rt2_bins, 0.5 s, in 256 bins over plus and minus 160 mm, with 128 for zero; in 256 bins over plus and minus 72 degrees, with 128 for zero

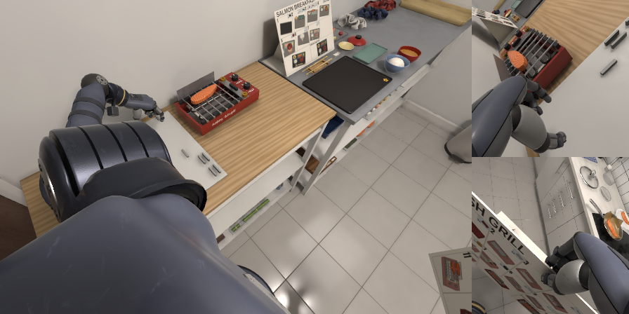R 417 -375 384, -16 14 -98, 73 -65 -21, 0, tips 15 39 125, 21 53 125, 4 50 126, -12 47 121, -27 50 109. L 229 693 93, 0 0 -100, -97 22 0, 36, tips 15 -11 124, 15 -82 125, 7 -43 74, -10 -40 66, -21 -39 60. Base. Head 49 56. Camera 97 53 697, 37 42 -83, 75 -66 0

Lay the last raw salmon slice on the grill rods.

0 128 128 128 128 128 128 255 128 128 128 128 128 128 128 128 128 128 128 128 128 128 128 114 141 124 128 128 114 157 128 128 128 128 128 128 128 128 128 128 128 128 128 128 128 128 128 128 128 128
